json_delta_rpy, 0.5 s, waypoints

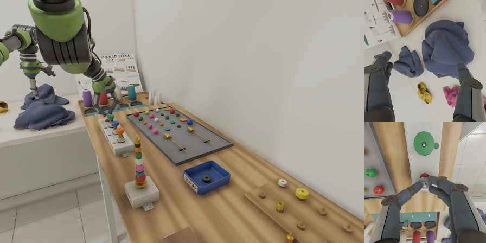R 522 108 73, -1 1 -100, -84 54 2, 11, tips 0 -15 144, 12 13 146, -12 13 146. L 520 467 148, 49 27 -83, -80 -25 -55, 126, tips 0 75 145, 12 -74 147, -12 -74 147. Base. Camera -157 -542 419, 84 37 -40, 41 -91 1

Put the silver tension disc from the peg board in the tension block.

{"right": {"position": {"x": -0.7, "y": 0.4, "z": -21.7}, "grip": 0.00, "thumb": {"thumb_x": 0.0, "thumb_y": 14.9, "thumb_z": -7.0}, "index": {"index_x": 0.0, "index_y": -11.1, "index_z": -5.0}, "middle": {"middle_x": 0.0, "middle_y": -12.0, "middle_z": -5.0}}, "left": {"position": {"x": 0.0, "y": -0.1, "z": 0.0}}, "base": {"forward": -0.2, "left": 0.0, "turn_left": 0.0}}
